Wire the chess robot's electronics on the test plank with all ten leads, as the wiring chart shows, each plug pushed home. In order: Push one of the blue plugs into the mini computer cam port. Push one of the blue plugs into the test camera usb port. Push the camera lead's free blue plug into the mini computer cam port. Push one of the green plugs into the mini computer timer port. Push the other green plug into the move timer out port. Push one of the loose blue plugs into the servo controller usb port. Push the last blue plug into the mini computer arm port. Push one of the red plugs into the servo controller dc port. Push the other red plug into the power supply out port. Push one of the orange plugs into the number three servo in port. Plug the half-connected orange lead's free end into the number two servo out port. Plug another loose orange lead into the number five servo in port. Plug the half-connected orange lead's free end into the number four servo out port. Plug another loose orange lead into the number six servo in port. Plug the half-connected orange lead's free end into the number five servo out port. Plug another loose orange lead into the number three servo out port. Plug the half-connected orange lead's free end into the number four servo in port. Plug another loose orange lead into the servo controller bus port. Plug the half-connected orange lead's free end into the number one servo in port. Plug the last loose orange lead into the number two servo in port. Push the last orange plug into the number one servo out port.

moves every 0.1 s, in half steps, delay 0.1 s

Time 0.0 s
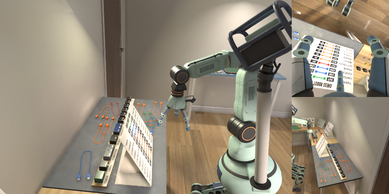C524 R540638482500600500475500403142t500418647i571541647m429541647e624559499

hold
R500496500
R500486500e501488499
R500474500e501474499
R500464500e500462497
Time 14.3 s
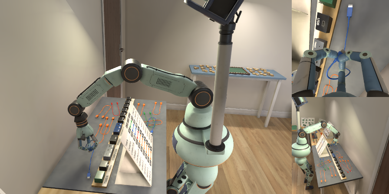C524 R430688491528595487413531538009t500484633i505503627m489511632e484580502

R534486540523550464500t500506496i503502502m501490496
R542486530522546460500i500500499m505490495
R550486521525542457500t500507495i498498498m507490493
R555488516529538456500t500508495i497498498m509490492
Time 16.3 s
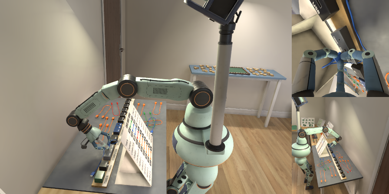C524 R451694499570572495468538587013t500484633i509505630m485509633e480602504

R503508503
R505506503t500505497m505493495
R505504503
R505504503
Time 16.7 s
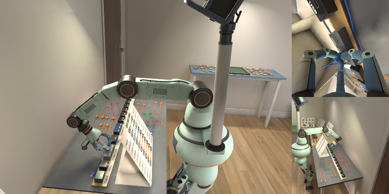C524 R452695500570572495467537587013t500484633i509505630m485509633e480602504

R500504502
R496502501
R492502500i499500499m506493495
R492502500t500506496i498499498m508493493
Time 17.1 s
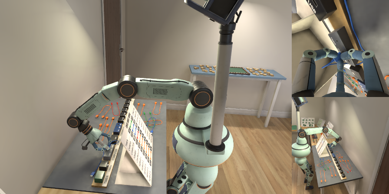C524 R451695500570572495467537587013t500483633i509505629m485508633e480603504

R496502499t500507496i497498498m510492493
Rt500508495i496498498m511492492
Rt500509494i496498497m512491491
Rt500510493m512490490
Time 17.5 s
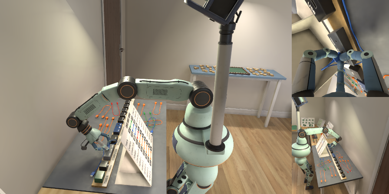C524 R451695500570571495467537587010t500484633i505503627m486509632e480603504

Rt500510494i498499498
hold
hold
hold
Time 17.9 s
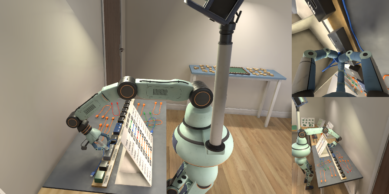C524 R451695500570571495467537587008t500484633i503502625m487510632e480603504

R498504498500494500500m512488490
R495504497500486500500t500510493i499499499m512487489
R497504497500488500500
R500504498500494500500
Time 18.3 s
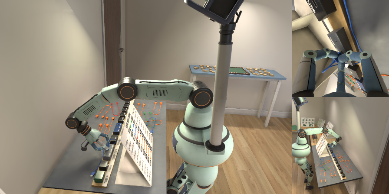C524 R450696500570571500462537585007t500484633i502501625m487510632e480605502

R500504500500504500500
R500504500500516500500
R500504502500522500500
R500502502500522500500
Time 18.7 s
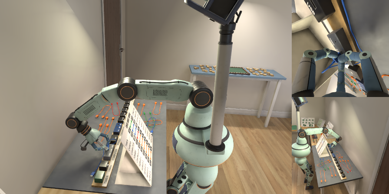C524 R450696500570571494470537588007t500484633i502501624m488510632e480605505

R500502500500508500500
R500504498498492500500
R500504498500488500500
R502506498500492500500
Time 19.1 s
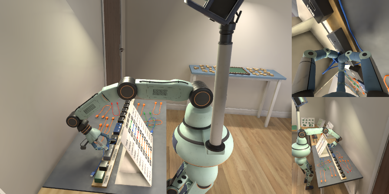C524 R450696500570571494469537587007t500484633i502501624m488511632e480605505

hold
R500508498m510486490
R500508498
hold
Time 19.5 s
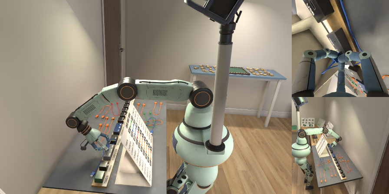C524 R450696500570571495468538587007t500484633i502501624m488510632e480605504

hold
hold
hold
R502506498500488500500
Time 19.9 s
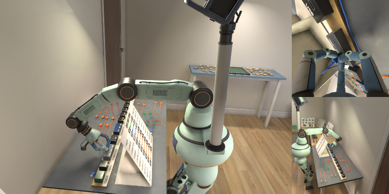C524 R450696500570571495468538587007t500484633i502501624m488510632e480605504

R501506496500478500500
R499506496500480500500
R500506498500488500500
R500504500500508500500
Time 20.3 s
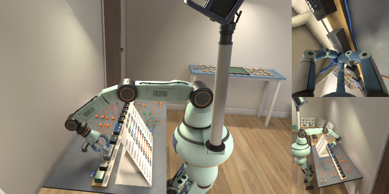C524 R450697500570571504457538582007t500484633i502501624m487510632e480606501

R500504502500526500500
R500506502500536500500
R500506502500534502500
R500504500500512502500
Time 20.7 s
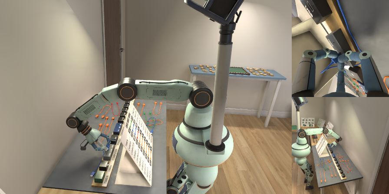C524 R450697500569572489476537590007t500484633i502501624m487510632e480605506

R500506498500488500500
R501506496500482500500
R502508498500488500500
R502508498498492500500
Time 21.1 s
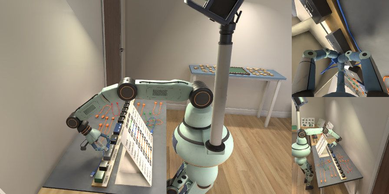C524 R450697500570572494469537587007t500484633i502501624m487510632e480606504

hold
R500506498
hold
R500508498
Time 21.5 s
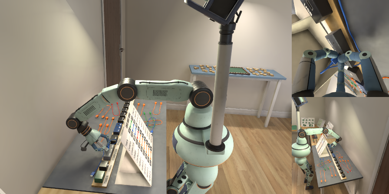C524 R450697500570572495467538587007t500484632i502501624m487510632e480606504

hold
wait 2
Rt500512492i498499499m513485487
R500504500t500514490i496498497m515484485
Rm516483484
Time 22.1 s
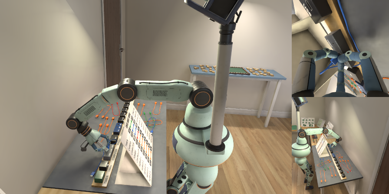C524 R450698500570572495467538587007t500484632i501501624m486510632e480606504

R500506500
hold
R500508500
hold
hold
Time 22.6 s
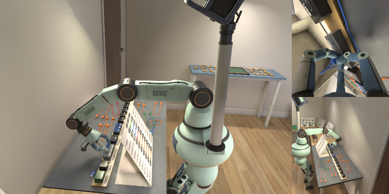C524 R450698500570572495467538587007t500484632i498499622m486510632e479607504

hold
R500508498t500516489i498499499m518482482
hold
R500510498m518482481
hold
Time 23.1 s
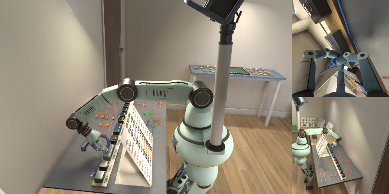C524 R450698500570572495467538587008t500484632i497498621m486510632e479607504

hold
hold
R500510500
hold
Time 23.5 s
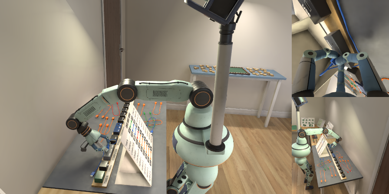C524 R450698500570572495467538587008t500484632i497498621m486510632e479607504

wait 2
R502508498t500518487i498499499m520481479
Ri498498498m521481478
hold
R502510500i499499499
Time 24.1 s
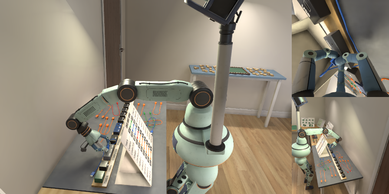C524 R450698500570572495467538587009t500485632i495497619m487511632e479607504

hold
R502512500
hold
hold
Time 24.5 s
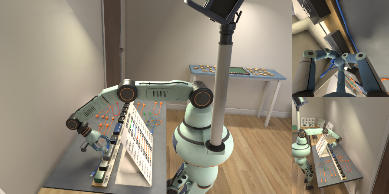C524 R450698500570572495467538587010t500485632i495496619m487511632e479607504

R500512498
hold
hold
R502510500500500500500t500516489i501501502m519480480
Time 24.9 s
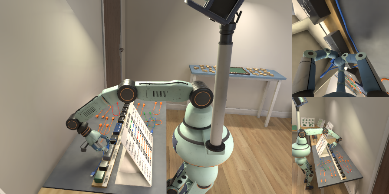C524 R450699500570572495467538587010t500485632i495496619m487511632e479608504

R502508500t500514490i504503504m516481483
R502506500t500512492i505504505m514482485
R502504498t500511493i506503504m512483487
R502502498t500510494i504502503m511484488
Ri503502502m511484489
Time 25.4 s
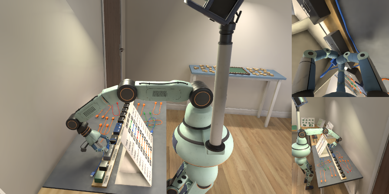C524 R450698500570572495467538587006t500485632i500500624m487511632e479607504

Rt500509494m510484489
Ri502501501
Rt500509495m509485490
hold
Rt500506496m509492493
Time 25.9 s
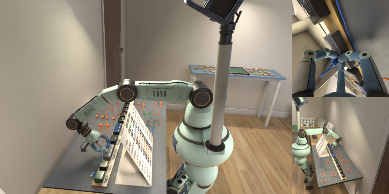C524 R450698500570572495467538587007t500485632i503501625m487511632e479607504

Rt500502499m503496498
R502500500t500499500m499500500
R502492500501500506500t500496500i502502500m497501500
R502480500502502516500t500494500i504503500m495503500
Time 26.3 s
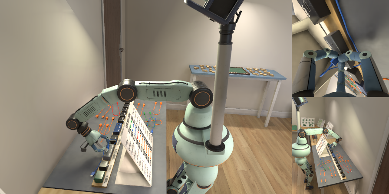C524 R450698500569572495467537587008t500484632i503502626m487511632e480605504

R502470500504502534500i511506504m494502500
R504468501505504550500t500498500i511506505m497500500
R508472500504504563500i510505505m500498500
R510480500505504569500i506503504
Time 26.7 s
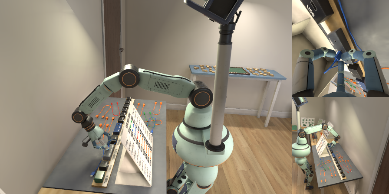C524 R450693500545589496460524589023t500479632i513507629m481512632e486574504

R510486500505504567500
R510492500505504560500m500499500
R506496501503502538500i501501501
hold
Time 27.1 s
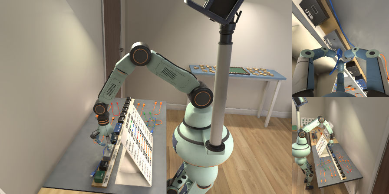C524 R451691500501600499457501590024t500479632i517509632m482511632e497555503

hold
hold
R500500500t500505500i496498500m504498500
hold
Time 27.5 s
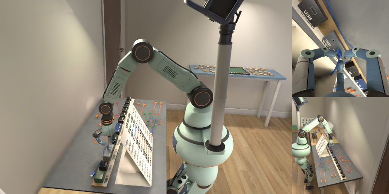C524 R451691500499600499457500590025t500479632i517510633m482510632e497555503

R500498500t500505500i496497500m504498500
R500500500502502500500t500504500i496497500m504498500
Rt500504500i496498500m504498500
R500504500t500499500i499500499m500499500
